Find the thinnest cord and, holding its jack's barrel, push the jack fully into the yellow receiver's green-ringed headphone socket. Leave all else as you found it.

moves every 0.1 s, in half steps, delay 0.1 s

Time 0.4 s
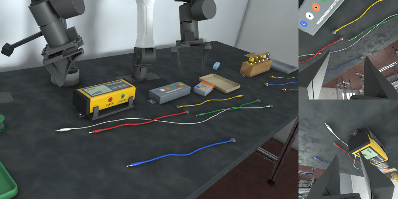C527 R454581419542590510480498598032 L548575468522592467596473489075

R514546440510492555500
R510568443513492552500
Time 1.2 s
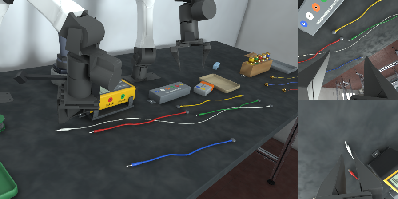C527 R457602406500597523478478595022 L548575468522592467596473489075

hold
hold
R504506499
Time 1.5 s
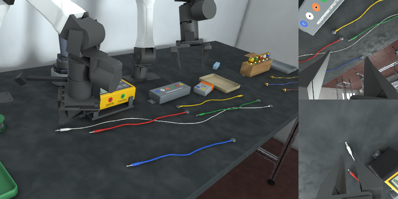C527 R457602406499597522478478595022 L548575468522592467596473489075

R508518506502502501500
R513532509502506499500
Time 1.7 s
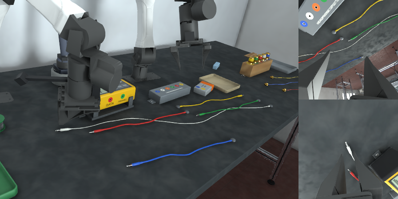C527 R458603406499597523478478595022 L548575468522592467596473489075

R512538513
R508538514500504500496
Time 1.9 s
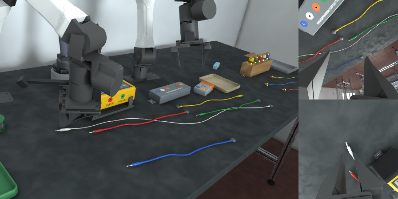C527 R459606407500597523480478595022 L548575468522592467596473489075

R504536513
R503534510
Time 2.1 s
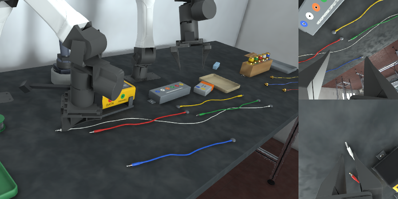C527 R460609408501597523481478596018 L548575468522592467596473489075

R500524506
hold
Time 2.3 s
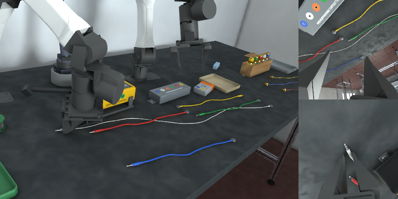C527 R460611408501597522481478596018 L548575468522592467596473489075

R497518505502500501482
hold
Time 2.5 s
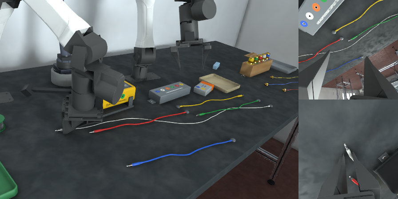C527 R460611409501597523481477596008 L548575468522592467596473489075

hold
hold
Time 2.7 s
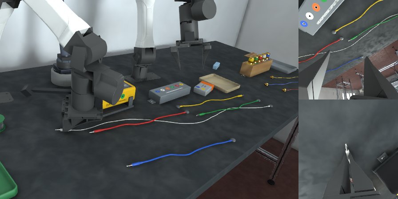C527 R460611409501597523481477595006 L548575468522592467596473489075

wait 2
R504498501
R513478500500498500500
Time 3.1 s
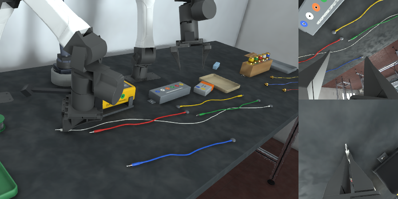C527 R460611409500597524481477595006 L548575468522592467596473489075

R534452502503488491500
R557436508508478479500
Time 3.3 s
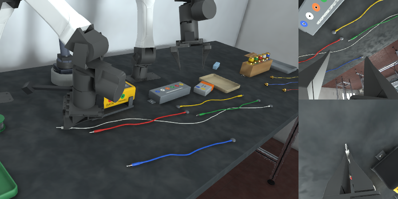C527 R462606409502597524478477595006 L548575468522592467596473489075

R579432512512470471500
R594436516514466471500
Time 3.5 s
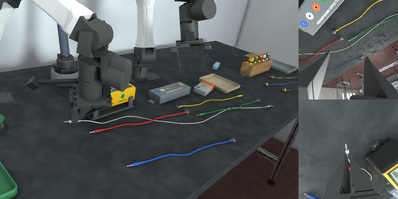C527 R469600410509596528468476592006 L548575468522592467596473489075

R605448517513466473500
R606462521512468476500
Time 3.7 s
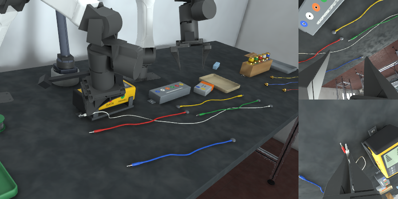C527 R483593412516593534451477584006 L548575468522592467596473489075

R603476518510472478500
R592484517509476483500
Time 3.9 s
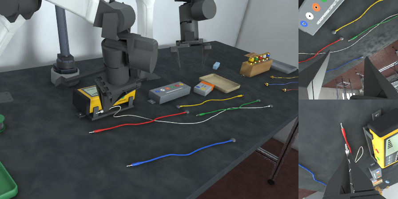C527 R491591413519591538444479580006 L548575468522592467596473489075

R569492513507484489500
R541498513507490494500
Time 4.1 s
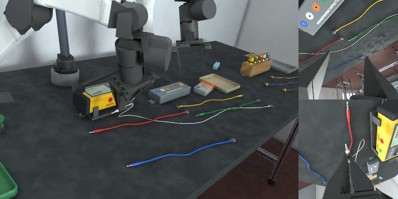C527 R499590414522589541438480576006 L548575468522592467596473489075

R517504509
hold
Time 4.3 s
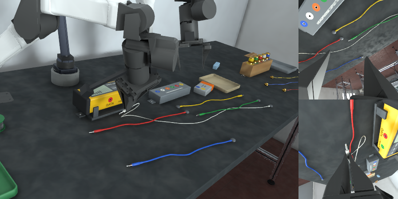C527 R501590414522588542436480575006 L548575468522592467596473489075

hold
hold
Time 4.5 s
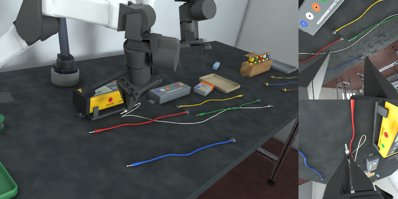C527 R501590414522588542436480575006 L548575468522592467596473489075

R504502513504510505500
R507506525507524508500
R513510538510540514500
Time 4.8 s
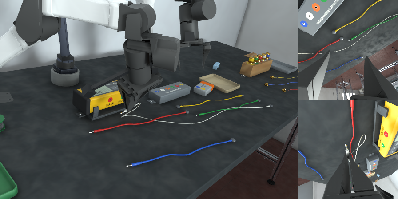C527 R502590416523588542440478577006 L548575468522592467596473489075

R517516545511552517500
R520514548511556517500
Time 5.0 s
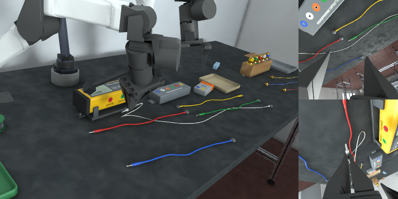C527 R503591419524587542454472584006 L548575468522592467596473489075

R520512546511558516500
R515508545513560515500
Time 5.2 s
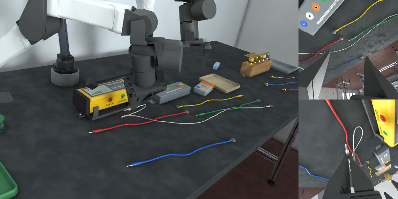C527 R505594424527588540473466590006 L548575468522592467596473489075

R513502544513560515500
R508502541511560516500
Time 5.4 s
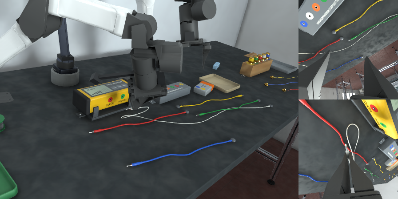C527 R506595428529587539494461592006 L548575468522592467596473489075

R506502540511560516500
R500504535511558516500
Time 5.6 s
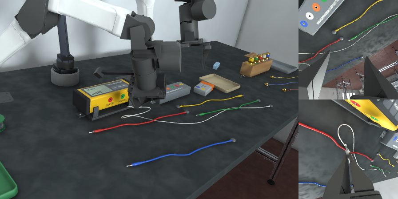C527 R507596433532588536516458589006 L548575468522592467596473489075

R498504530510556514500
R496504522510552512500
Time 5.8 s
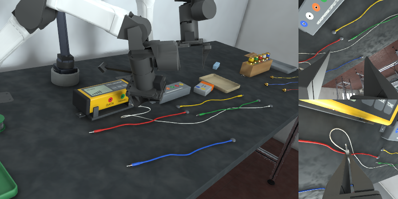C527 R507596436533588533535456583006 L548575468522592467596473489075

R495500518507546510500
R493498512507536508500
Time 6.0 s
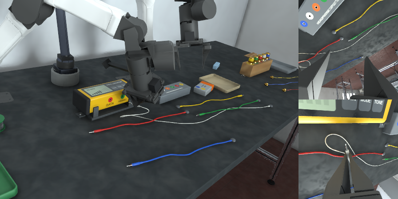C527 R506597438535589530551455574006 L548575468522592467596473489075

R493496511504526505500
R493496511502514501500
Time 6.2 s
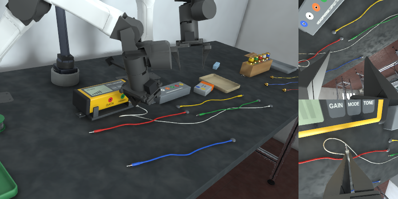C527 R505597439535590528560456566006 L548575468522592467596473489075

R491496513
R491496511
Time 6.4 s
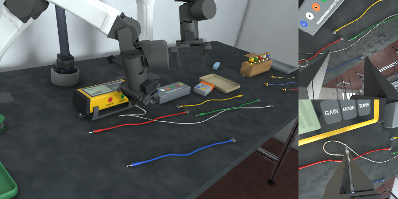C527 R505597440535590527563456564006 L548575468522592467596473489075

R492496509
R495494506
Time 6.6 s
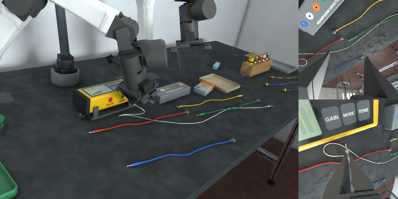C527 R504598441535590527563456564006 L548575468522592467596473489075

hold
hold
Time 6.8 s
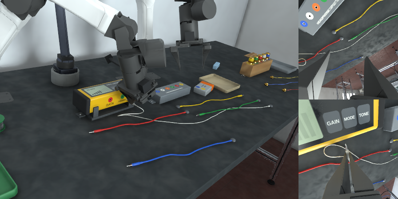C527 R503598442535590527563456564006 L548575468522592467596473489075

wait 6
R497494503500502500500
R490494507
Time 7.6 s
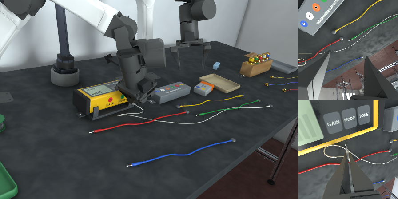C527 R503598442535590528564456563006 L548575468522592467596473489075

R488496508
R490496509
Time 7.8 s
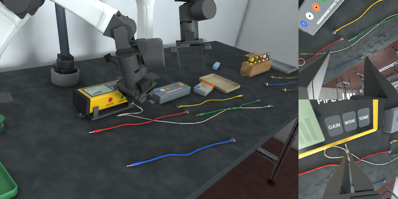C527 R501597443535590527564456563006 L548575468522592467596473489075

R494496508
R495494506
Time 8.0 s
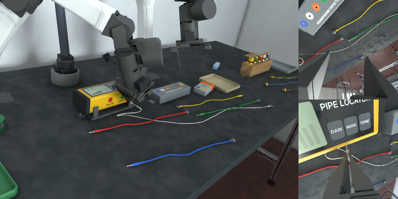C527 R501598444535590527564456563006 L548575468522592467596473489075

hold
hold
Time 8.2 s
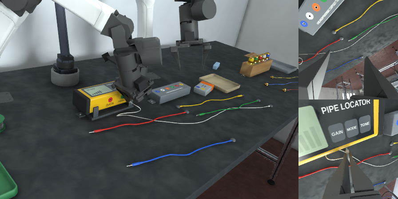C527 R500598444534590528564456563006 L548575468522592467596473489075

hold
R501494502499502498500
R499492504499502496500
R497492505
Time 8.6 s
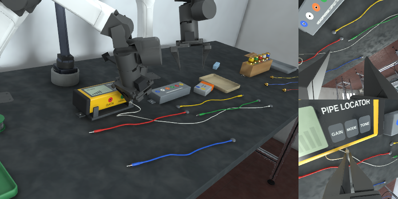C527 R500597444535590527564456563006 L548575468522592467596473489075

R493494506
R484498515501498504500
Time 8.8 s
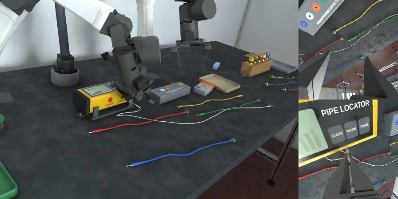C527 R500597444536589527564456563006 L548575468522592467596473489075

R472500525505496509500
R472502525505496511500
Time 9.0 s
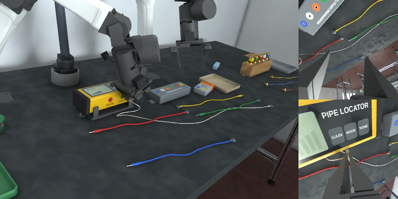C527 R500597445535589527564455563006 L548575468522592467596473489075

hold
hold
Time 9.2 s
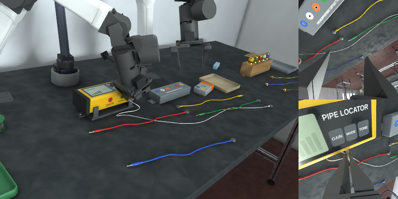C527 R499597445535589528564455562006 L548575468522592467596473489075

R447502545512490519500
R420504567519486530500
R393502584526482540500
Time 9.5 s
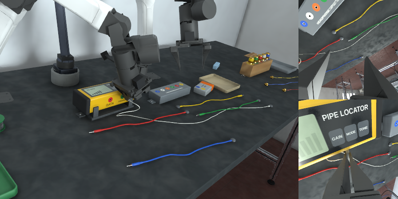C527 R498597447534589529564455562006 L548575468522592467596473489075

R370500597533480549500
R344498613539476561500
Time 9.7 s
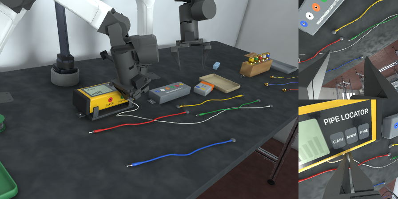C527 R498597447534589529564455562006 L548575468522592467596473489075

R319494628545472574500
R296486637550470583500
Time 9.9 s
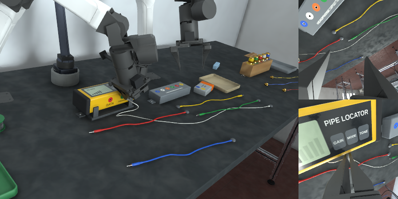C527 R497597449533589531564454562006 L548575468522592467596473489075

R277480649554470592500
R273480648555470594500
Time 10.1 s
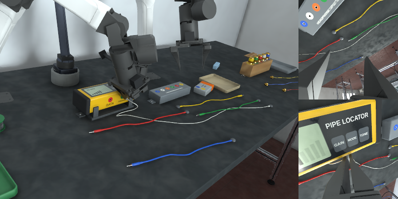C527 R497596449534589531564454562006 L548575468522592467596473489075

R278482645553470595500
R302490629545472583500
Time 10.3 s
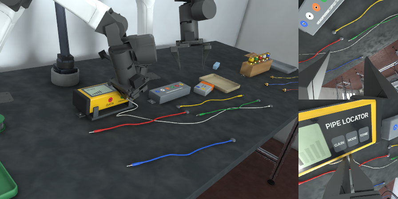C527 R497596449535588531563453562006 L548575468522592467596473489075

R332496610537476570500
R364504590529480556500
R396508570521484542500
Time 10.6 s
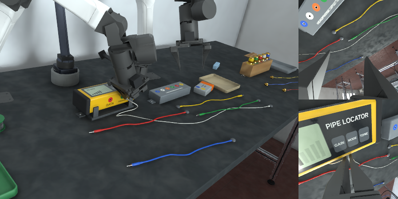C527 R497597449535589530564454562006 L548575468522592467596473489075

R429506548512490528500
R462506526506494515500
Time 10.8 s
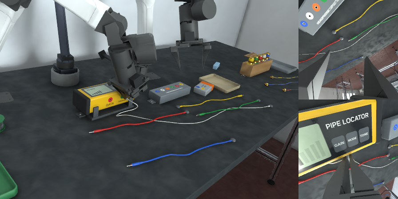C527 R497596448536589528564455563006 L548575468522592467596473489075

R496502501500500500500
R524496482493506490500
R529494479492508488500
R530492483
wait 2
R521490492495504491500
R513488496498504494517
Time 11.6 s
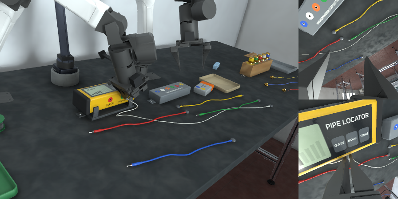C527 R498597446537589526564455562006 L548575468522592467596473489075

R512490492
hold
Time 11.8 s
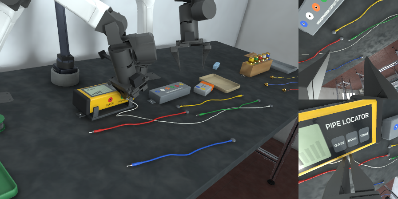C527 R498596447537589527564455562023 L548575468522592467596473489075

hold
R508492491
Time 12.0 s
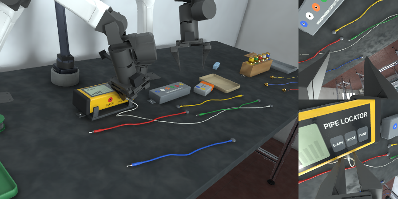C527 R498596446537589527564455562023 L548575468522592467596473489075

R505480488
R504466484497502497511
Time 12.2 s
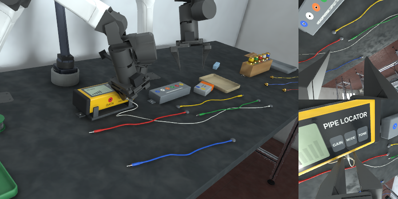C527 R498596446538589527564454561023 L548575468522592467596473489075

R501444475493504498500
R499428469487504500531
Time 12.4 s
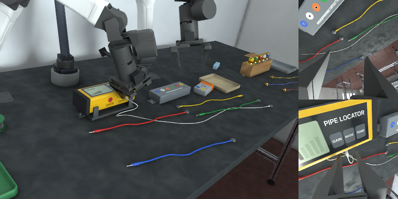C527 R498591444538589525565455562034 L548575468522592467596473489075

R500426471478508504500
R502432479473510506520
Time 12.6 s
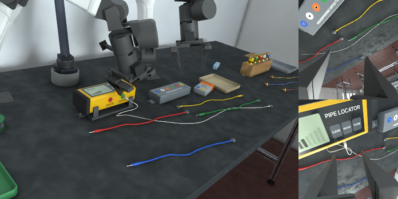C527 R498584442537591519566460563062 L548575468522592467596473489075

R505444482475510507500
R507460489481506508500
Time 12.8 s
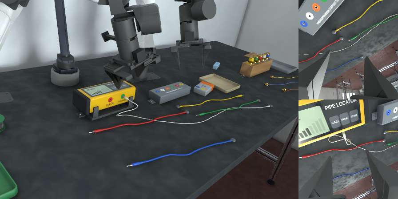C527 R499577439536593508570468564075 L548575468522592467596473489075

R505480496
hold
